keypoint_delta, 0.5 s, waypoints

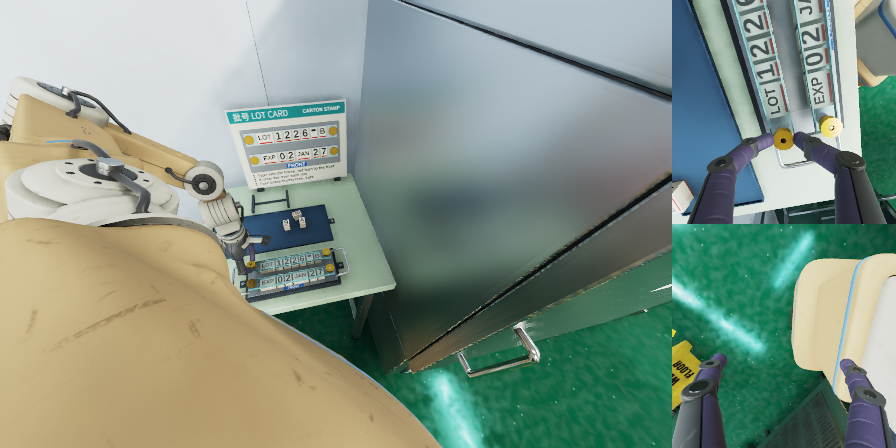R 212 923 -296, 0 100 0, -73 0 68, 126, tips 0 -74 146, 0 74 147. L -256 601 341, 0 100 0, 3 0 -100, 20, tips 0 18 145, 0 -18 146. Base. Head 43 50. Camera 1519, 0 77 64, 100 0 0

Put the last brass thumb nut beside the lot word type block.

R500500500t500500500i500500500 L501502500492500517508500485t500491496i500514495
